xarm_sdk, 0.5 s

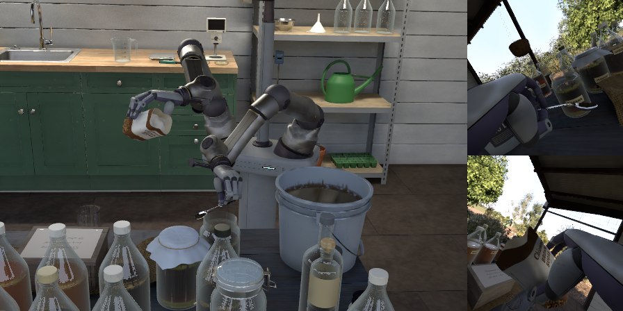R 731 -168 345, 63 -30 -72, 54 -49 68, 78, tips 18 1 137, 27 97 139, 5 93 138, -16 96 134. L 758 116 117, 51 24 -83, -55 -65 -53, 0, tips 18 -41 112, 24 -58 113, 5 -36 99, -11 -28 77. Camera 2185 616 856, -89 -30 -35, -33 94 3
right.set_servo_cartesian([731.0, -167.9, 345.3, 136.3, -8.3, 55.9])
right.set_gripper_position(625)
right.move_thumb(18.4, 1.0, 136.9)
right.move_index(26.7, 97.2, 138.9)
right.move_middle(5.5, 93.1, 138.0)
right.move_ring(-15.8, 96.0, 134.1)
left.set_servo_cartesian([757.5, 115.6, 117.3, -147.6, -11.3, -47.7])
left.set_gripper_position(0)
left.move_thumb(17.6, -41.5, 111.8)
left.move_index(23.7, -58.4, 113.5)
left.move_middle(5.5, -36.5, 99.2)
left.move_ring(-10.8, -27.6, 77.4)

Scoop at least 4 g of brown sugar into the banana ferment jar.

right.set_servo_cartesian([779.1, -173.6, 373.6, 146.1, -3.5, 70.5])
right.set_gripper_position(501)
right.move_thumb(17.9, 18.1, 137.0)
right.move_index(26.6, 93.7, 139.2)
right.move_middle(5.5, 84.7, 136.9)
right.move_ring(-15.8, 94.7, 134.1)
left.set_servo_cartesian([757.6, 115.7, 117.2, -147.6, -11.3, -47.7])
left.move_thumb(18.1, -41.5, 111.4)
left.move_index(23.8, -57.2, 112.6)
left.move_middle(5.5, -36.7, 99.7)
left.move_ring(-10.8, -27.8, 78.1)
